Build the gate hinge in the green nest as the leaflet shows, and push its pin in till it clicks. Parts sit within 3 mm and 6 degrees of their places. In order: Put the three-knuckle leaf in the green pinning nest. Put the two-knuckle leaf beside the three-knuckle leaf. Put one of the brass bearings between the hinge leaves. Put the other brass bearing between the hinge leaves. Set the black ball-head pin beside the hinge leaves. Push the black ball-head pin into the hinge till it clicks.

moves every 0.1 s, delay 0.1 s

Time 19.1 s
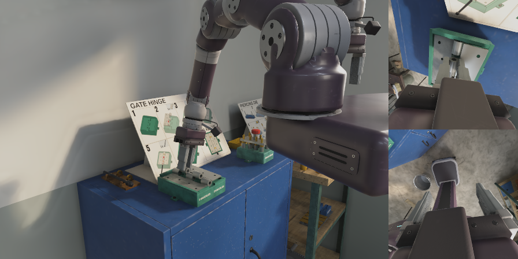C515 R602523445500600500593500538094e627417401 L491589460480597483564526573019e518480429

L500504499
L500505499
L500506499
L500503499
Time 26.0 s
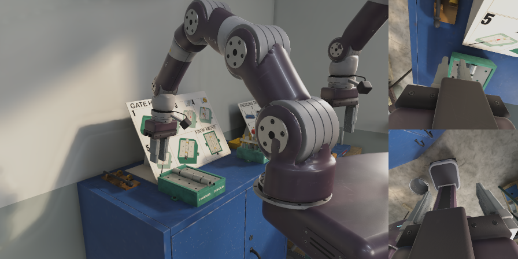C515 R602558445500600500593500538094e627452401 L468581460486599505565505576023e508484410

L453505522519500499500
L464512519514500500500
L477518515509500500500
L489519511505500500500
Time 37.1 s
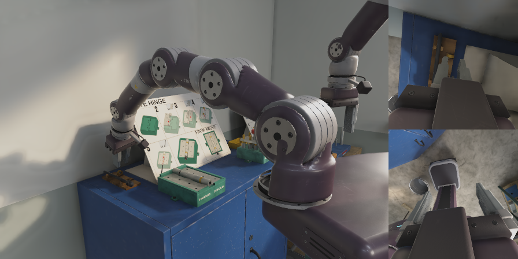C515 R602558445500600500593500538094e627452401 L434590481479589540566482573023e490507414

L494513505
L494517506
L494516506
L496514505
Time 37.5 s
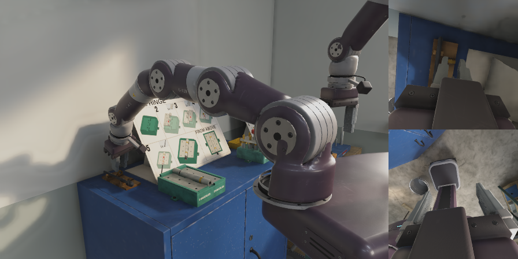C515 R602558445500600500593500538094e627452401 L432596483479589540566482573023e489514415

L498510504
L500504502
L501501500500500500500
hold
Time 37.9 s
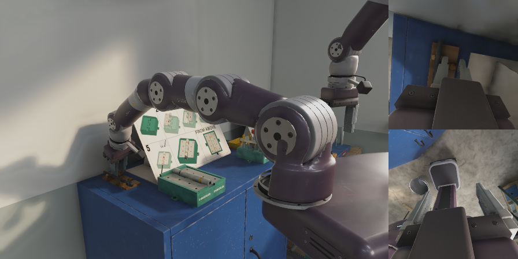C515 R602558444500600500593500538094e627452401 L431599485479589540566483573023e488521416

hold
L501500500500500500494
hold
hold
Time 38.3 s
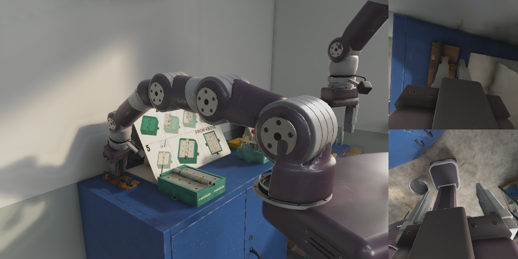C515 R602558444500600500593500538094e627452401 L431599485479589540566483574019e488521416

hold
L501498500
L501489499
L502477497
L508467485499500500500
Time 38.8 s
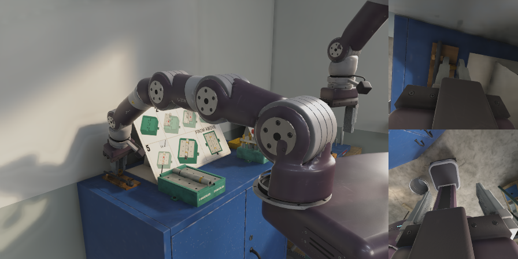C515 R602558445500600500593500538094e627452401 L430597485479589540566483573019e488520416

L515465472498500500500
L525471461497500500500
L535481457495500500500
L546487466494500500500
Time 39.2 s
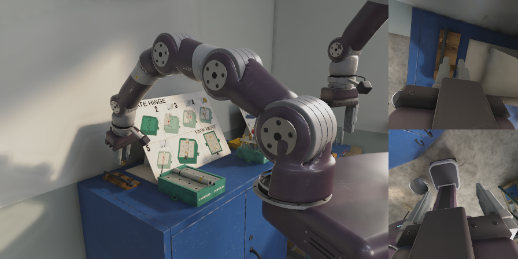C515 R602558444500600500593500538094e627452401 L438585473479590537566485574019e492500411

L554489479493501500500
L559490488492501500500
L560490492492500500500
L561491493493500500500
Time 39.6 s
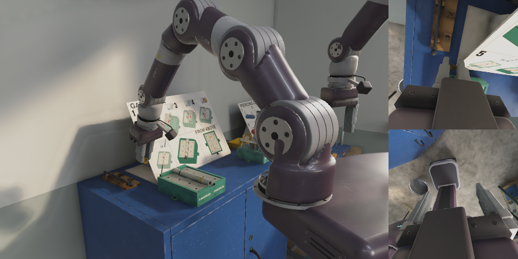C515 R602558445500600500593500538094e627452401 L461581465478593529566492575019e504483407

L559493493493501500500
L550501494494501500500
L539509496495500500500
L523516497
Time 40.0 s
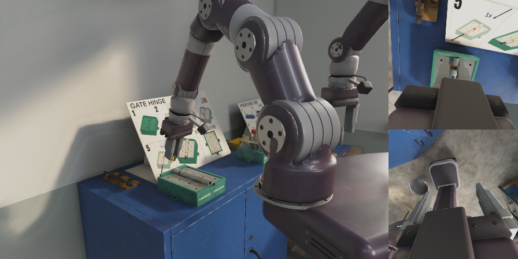C515 R602558444500600500593500538094e627452401 L483580464478595521566499575019e517476408

L510517498
L503511498
hold
L501499499
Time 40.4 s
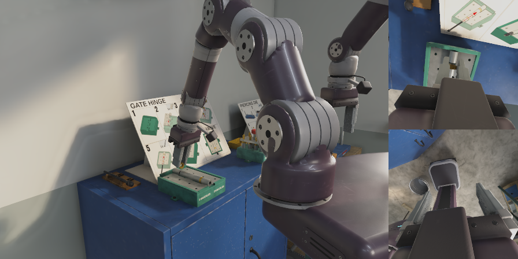C515 R602558445500600500593500538094e627452401 L487586464478596519566500575019e519479411

L501499499
hold
L500501499
L500502499
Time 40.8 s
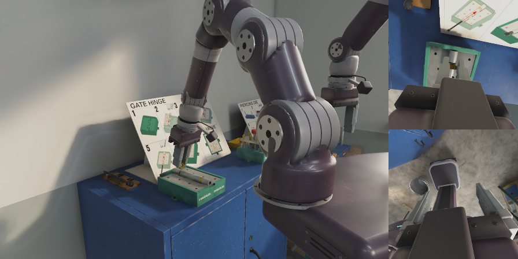C515 R602558445500600500593500538094e627452401 L487586464478596520566500575019e519479411

L500503499
L500503500
L499502501
L498501501500500501500
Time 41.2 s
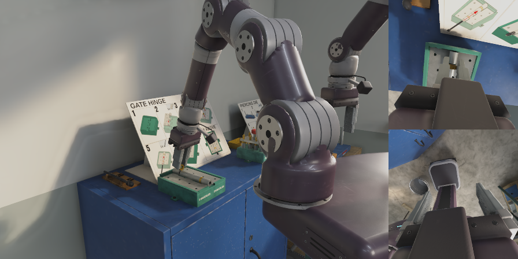C515 R602558445500600500593500538094e627452401 L487587464478596520566500575019e519480411

L499502500503500504500
L501503499506500507500
Re500501500 L502501499506500505500e505499498
hold
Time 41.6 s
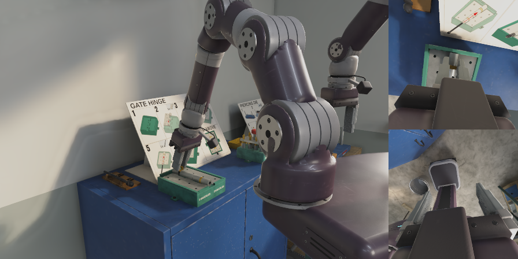C515 R602558445500600500593500538094e627452401 L487588464472593524566501575019e520481411

L501499498500500500500
hold
hold
hold
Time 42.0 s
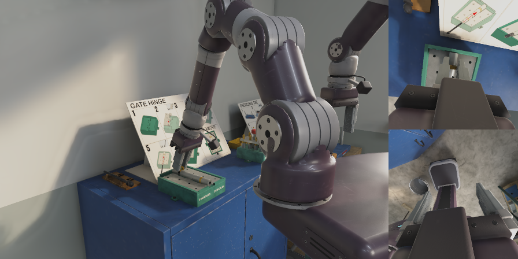C515 R602558445500600500593500538094e627452401 L487588464472593525566500575019e520480411

hold
L501501499502500502500
L501503499503499504500
L501504500503499504500
L501503500503500502508
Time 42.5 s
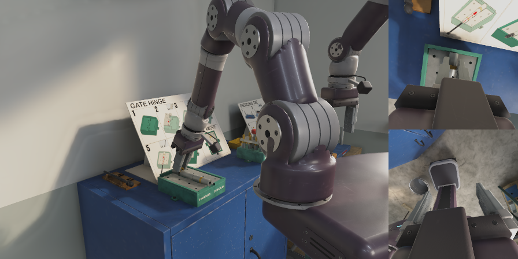C515 R602558445500600500593500538094e627452401 L487589464468591527566501575019e521481410

L501502499
hold
hold
hold
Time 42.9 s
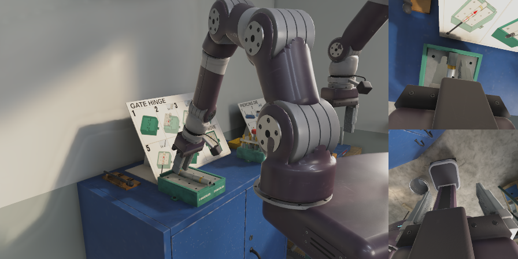C515 R602558445500600500593500538094e627452401 L487590464467590529566500575027e522483409

hold
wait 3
L503489496
L503480494500500500493
L488477495499500499500
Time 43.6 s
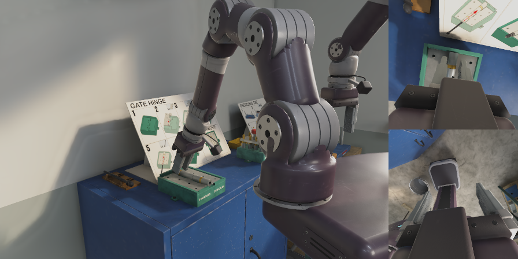C515 R602558445500600500593500538094e627452401 L487589464467590529566500575027e523482408

L469481498498500498500
L453489502497500497500
L445496505496500497500
L443498507497500497500
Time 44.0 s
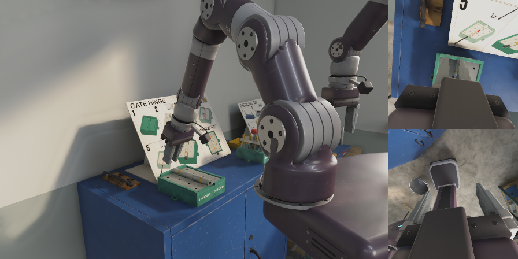C515 R602558444500600500593500538094e627452401 L477582462470592527566500575020e516476408

L443497507497500498500
L444497506497500498500
L446500506498500498500
L456508507499500499500
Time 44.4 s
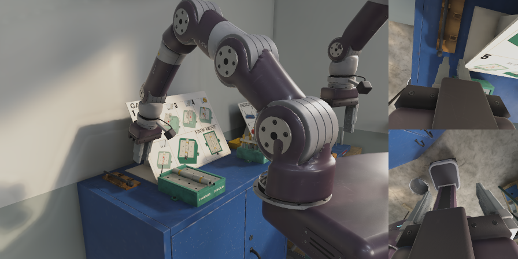C515 R602558445500600500593500538094e627452401 L452581465475594522566500575020e502485410

L467515507499500500500
L481517506
L490515504500500501500
L497509502
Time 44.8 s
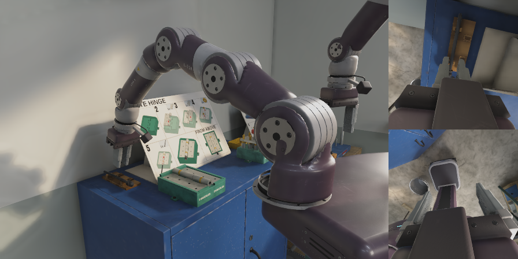C515 R602558445500600500593500538094e627452401 L438587467477595520566500575020e493498412

hold
hold
hold
L499507502500501500500
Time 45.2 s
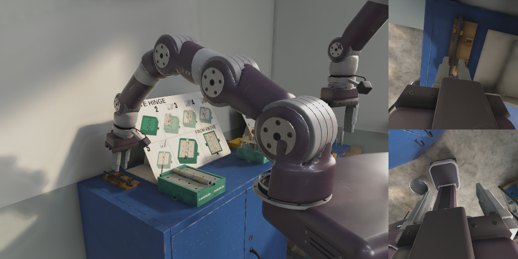C515 R602558444500600500593500538094e627452401 L437590468476595520566501575020e492500413

L498515504
L497519504
L497518504
L497515503
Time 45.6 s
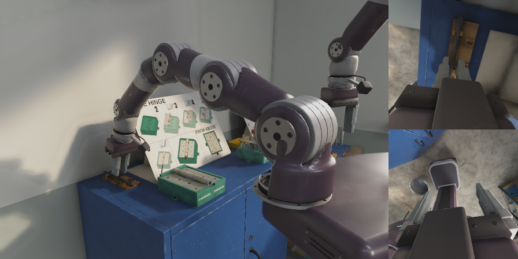C515 R602558445500600500593500538094e627452401 L435595469477595520567501575020e491506414

L498511502
L500505501
hold
hold
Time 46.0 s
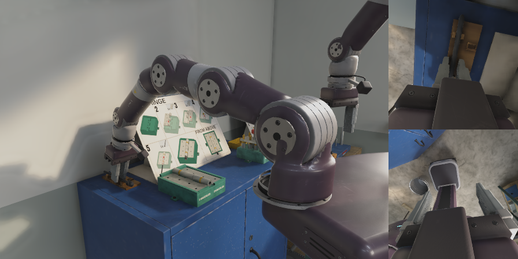C515 R602558445500600500593500538094e627452401 L434601470477595520567500575020e489511415

hold
hold
hold
L500498499
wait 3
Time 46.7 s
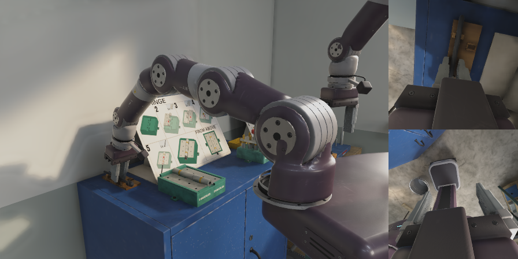C515 R602558445500600500593500538094e627452401 L434600470477595520567500575020e489511415

L501499499500500499480
hold
hold
hold
L501493499
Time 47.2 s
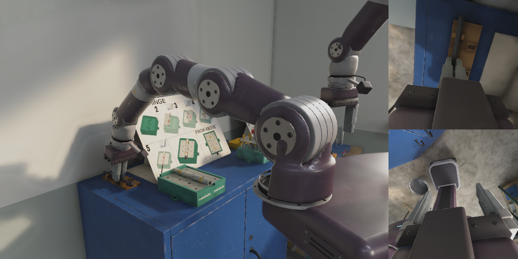C515 R602558445500600500593500538094e627452401 L434600470477595520567500575009e489511415

L502482499
L509470496
L522462490
L537464483
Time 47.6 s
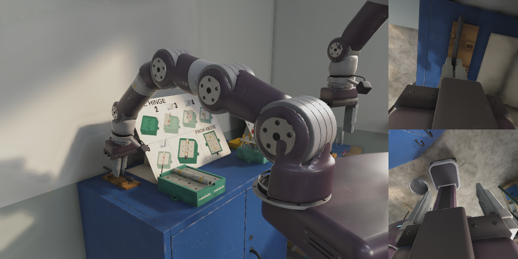C515 R602558445500600500593500538094e627452401 L435594470477595521567500575009e491506414

L548475478500500500500
L555485475
L557490474
L557492474
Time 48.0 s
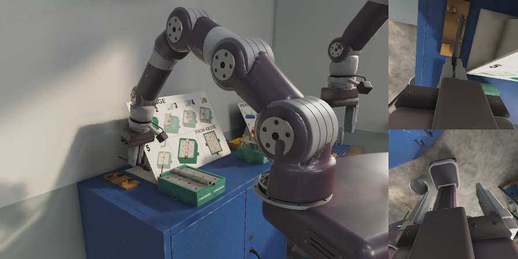C515 R602558444500600500593500538094e627452401 L453584462476595521567500575009e501485409

L557492474
L557492474
L557492474
L558492474
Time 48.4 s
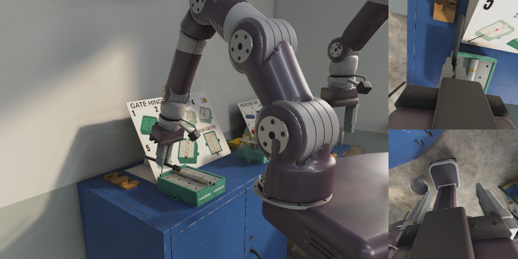C515 R602558445500600500593500538094e627452401 L477580453476595521567500575009e515473403

L558492474
L557494474
L556496474499500500500
L549503477
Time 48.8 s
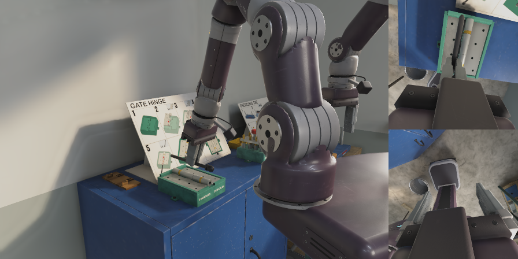C515 R602558445500600500593500538094e627452401 L501577443476595521567500575009e529465395

L538513482
L525520488
L512522494
L504517497
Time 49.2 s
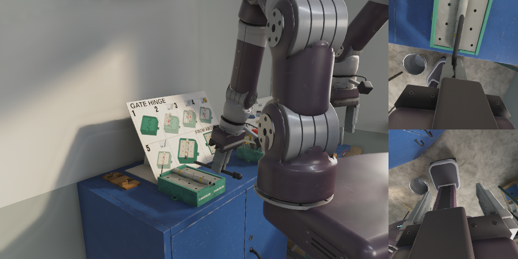C515 R602558444500600500593500538094e627452401 L517581436476595520567501575009e537467390

hold
L501500499
hold
hold
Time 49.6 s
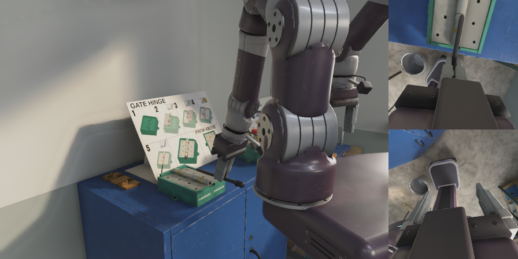C515 R602558445500600500593500538094e627452401 L518586436477595520567501575009e537471391

L507499493501500500500
L514499486e507499487
L520501480e510498487
L523504477e510498490
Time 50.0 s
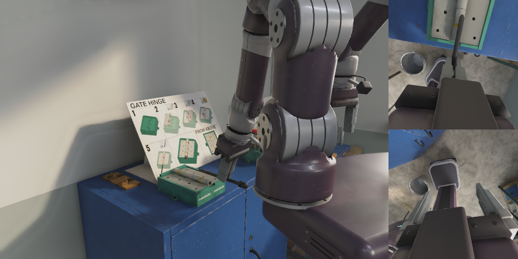C515 R602558445500600500593500538094e627452401 L521586434476595521567500575009e539471388

Re500500499 L521508479e509503492
Re500499500 L516512483e507507495
Re500498501 L510514490e504510500
L504513496e502509505
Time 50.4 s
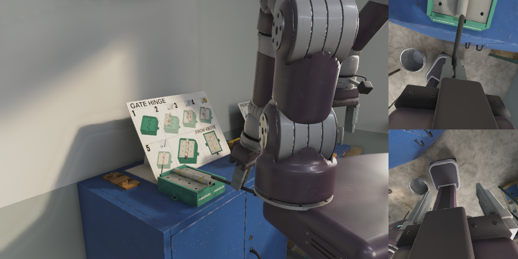C515 R602558444500600500593500538094e627452401 L529589426476595521567500575009e543472385

L499508501e499506507
L496504503e498503507
L494501504e497500506
L494499505e497500505
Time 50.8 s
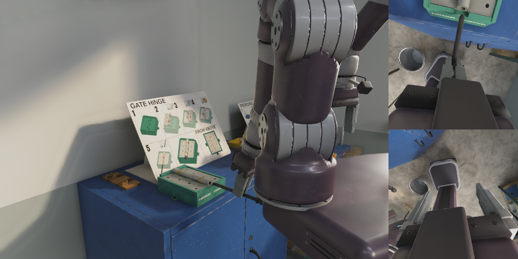C515 R602558445500600500593500538094e627452401 L530593426477595521567500575009e543475387

L495499505e497500504
L495499505e498500504
L495499504e498500503
L496498504e498501502
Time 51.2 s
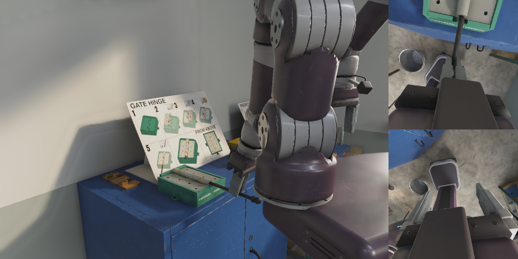C515 R602558445500600500593500538094e627452401 L527594428477595521567500575009e542475389

Le499501500
L499499501501500500500
L500499500
hold
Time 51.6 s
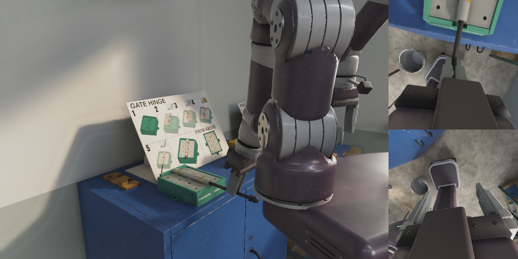C515 R602558445500600500593500538094e627452401 L526594429477595521566500575009e541475390

L500498500
L497498503
L494498506499500500500
L490498510
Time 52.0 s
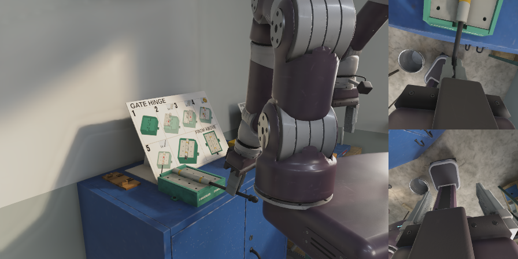C515 R602558444500600500593500538094e627452401 L525593429477595521566500575009e541475390

L486499513
L485499515
L485499514
L488499511
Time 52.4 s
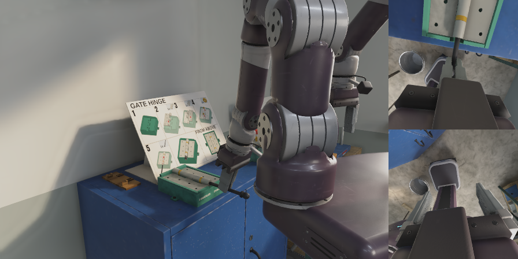C515 R602558445500600500593500538094e627452401 L520593434477595520566500575009e538475395

L491499508
L496498504
L499499501
hold
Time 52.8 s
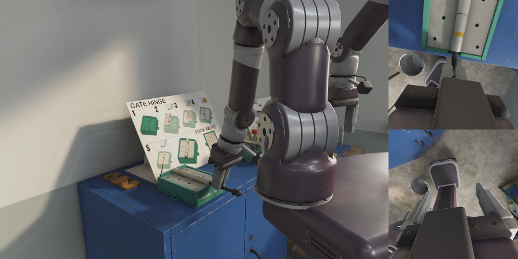C515 R602558445500600500593500538094e627452401 L516593438477595520566500575009e535475398

hold
L500499500501500500517
hold
hold
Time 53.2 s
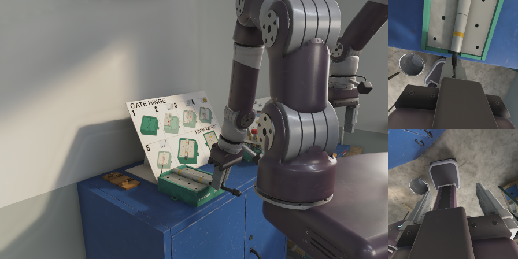C515 R602558444500600500593500538094e627452401 L516593438477595520566500575018e535476398

hold
L502494497
L506485494
L515482485497500498474
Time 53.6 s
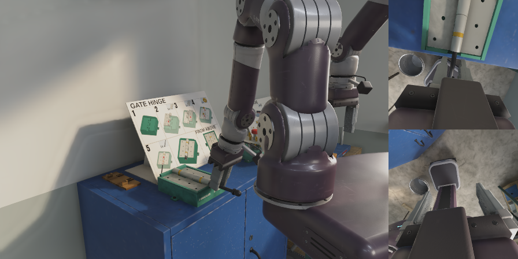C515 R602558445500600500593500538094e627452401 L516593438477595521566500575026e535475397

L527488474492500492500
L532496469489500489500
L528501473490500490500
L524504477491500491500
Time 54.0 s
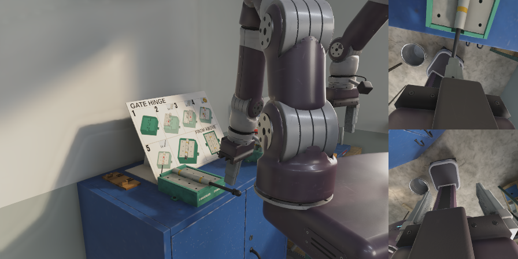C515 R602558444500600500593500538094e627452401 L526587429486598513566500575000e538466398

L522506478491500491500
L517513483493500493500
L509521490496500495500
L497519500e492516518
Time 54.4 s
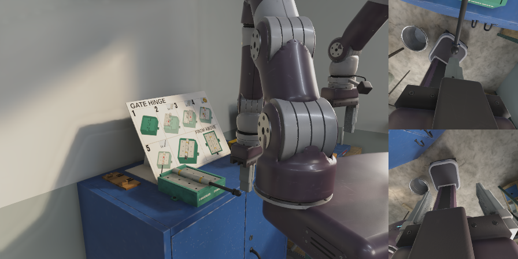C515 R602558445500600500593500538094e627452401 L535590422497600501566501575000e538465404

Re501501498 L488509510e489511507
Re500500499 L483502515e488506500
L481499520
L479499522
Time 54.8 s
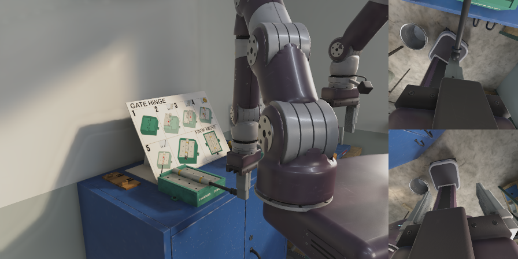C515 R603558444500600500593500538094e627452401 L532595423500600499566501575000e534470409

L477499523
L478499522
L480499521
L482499519502500501500
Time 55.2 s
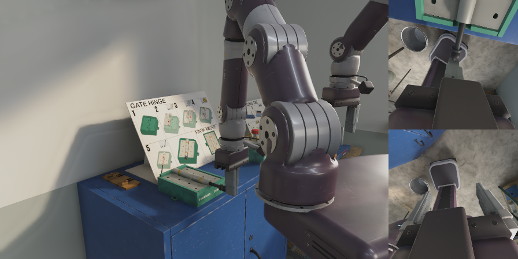C515 R603558444500600500593500538094e627452401 L525595430500600498566501575000e530472410

L484499517
L486499515
L487499513
L490499511
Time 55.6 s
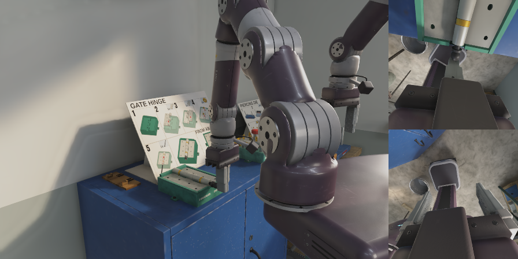C515 R603558444500600500593500538094e627452401 L519595435501600499566501575000e527474411

hold
hold
hold
L501499500
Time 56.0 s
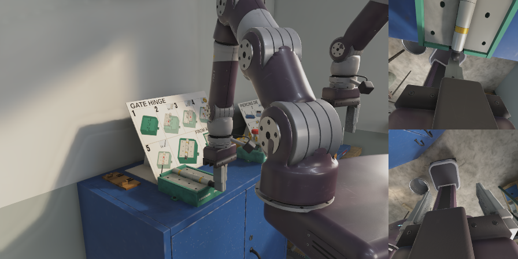C515 R603558444500600500593500538094e627452401 L518595436501600498566501575000e526474412

L507496495
L511486490
L511473490500500500540
L508460492500500500540
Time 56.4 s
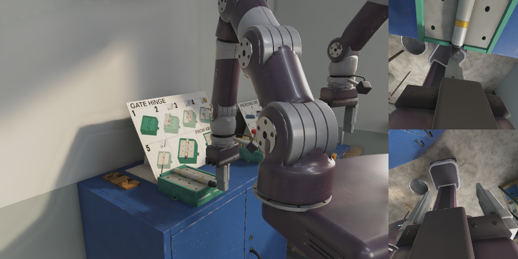C515 R602558445500600500593500538094e627452401 L520593434500600500566500575000e528471409

L504452494500500500540
L502451497500500500521
L502456498
L501467498
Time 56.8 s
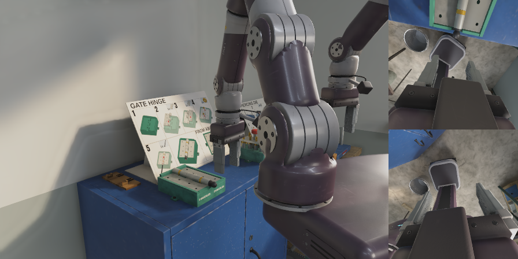C515 R602558444500600500593500538094e627452401 L523575432500600501566500575060e533460394

L501478499
L500489500
hold
L500499499
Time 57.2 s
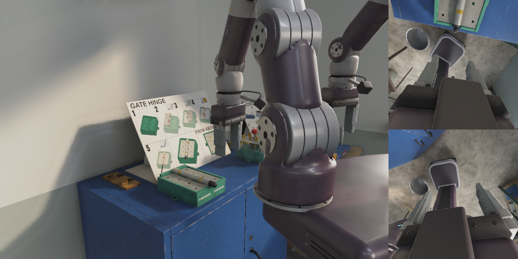C515 R602558444500600500593500538094e627452401 L523565432500600501566500575060e536457386

hold
hold
hold
hold
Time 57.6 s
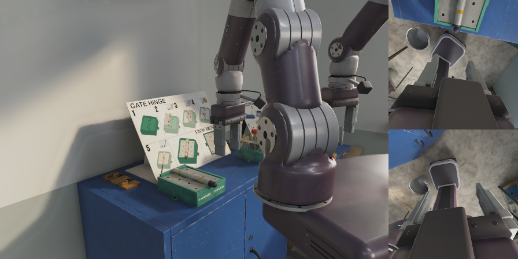C515 R602558445500600500593500538094e627452401 L523565432500600500566500575060e536457386

hold
hold
hold
hold
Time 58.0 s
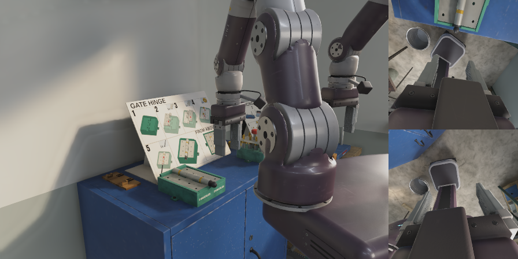C515 R602558445500600500593500538094e627452401 L523565432500600500566500575060e536457386

done
